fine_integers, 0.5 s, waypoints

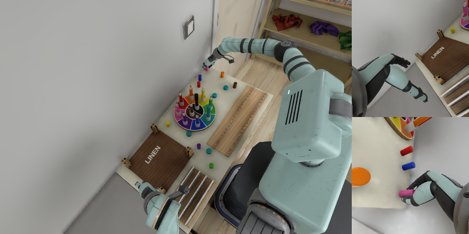R 648 -420 772, 30 -17 -94, 50 87 0, 7, tips 13 25 105, 13 52 106, 5 36 61. L 397 328 1006, 0 0 -100, -100 0 0, 81, tips 13 10 103, 18 -89 104, 3 -90 105. Base. Camera 223 294 1684, 37 -32 -87, -80 -59 -12
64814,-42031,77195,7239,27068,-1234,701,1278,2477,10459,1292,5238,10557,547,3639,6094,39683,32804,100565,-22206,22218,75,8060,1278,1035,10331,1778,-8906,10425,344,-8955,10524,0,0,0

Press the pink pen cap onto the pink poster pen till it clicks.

64206,-36839,84591,7234,27060,-1234,0,1278,3247,10269,1399,4443,10359,551,3645,5658,39657,32818,100576,-22208,22221,70,8060,1278,1035,10331,1778,-8906,10425,344,-8955,10524,-9,-2,2
